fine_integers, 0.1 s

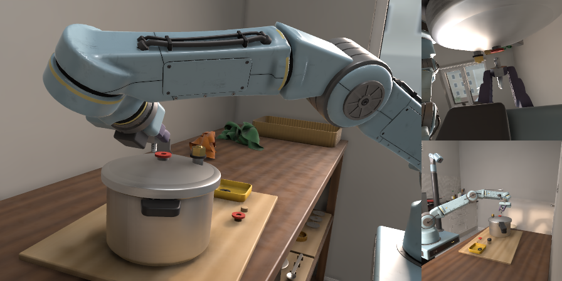R 523 364 215, 7 -86 -50, 100 8 0, 25. Camera 220 852 335, 40 -89 -21, -90 -42 8
52257,36351,21534,15168,16327,-8676,2517

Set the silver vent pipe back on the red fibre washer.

52361,35827,21533,15172,16318,-8673,0
